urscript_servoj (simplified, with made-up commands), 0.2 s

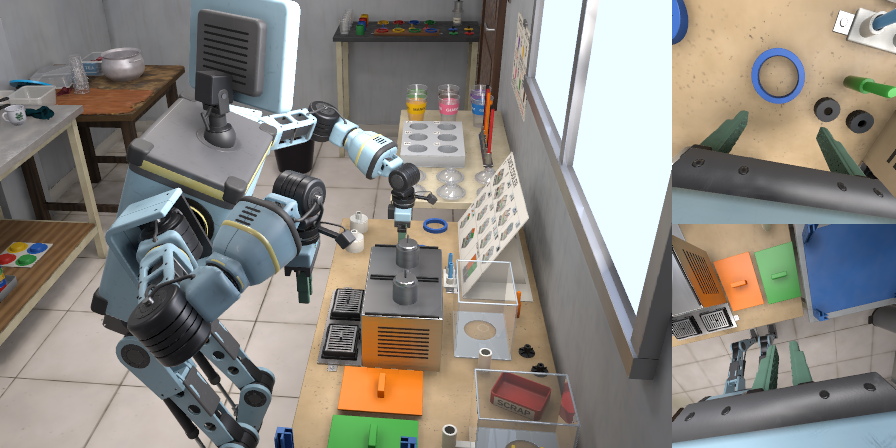R joints 134 73 -81 129 115 -108 62, 333 -321 383, 0 0 -100, 0 -100 0, 17. L joints 102 62 -102 92 84 -69 31, 488 407 66, -1 0 -100, 0 -100 0, 96. Torso joints 438. Base. Camera 545 -1314 1109, -13 86 -50, 99 13 -3
right: servoj([2.3463, 1.2660, -1.4125, 2.2580, 2.0005, -1.8896, 1.0747])
right: rq_move(216)
left: servoj([1.7780, 1.0799, -1.7828, 1.6027, 1.4674, -1.1962, 0.5490])
left: rq_move(33)
set_torso([0.438])
set_base([0.000, 0.000, 0.0000])

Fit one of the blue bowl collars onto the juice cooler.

right: servoj([2.3434, 1.2672, -1.4144, 2.2595, 1.9986, -1.8874, 1.0740])
left: servoj([1.7737, 0.9850, -1.7877, 1.3919, 1.5248, -1.1761, 0.4327])
set_torso([0.439])
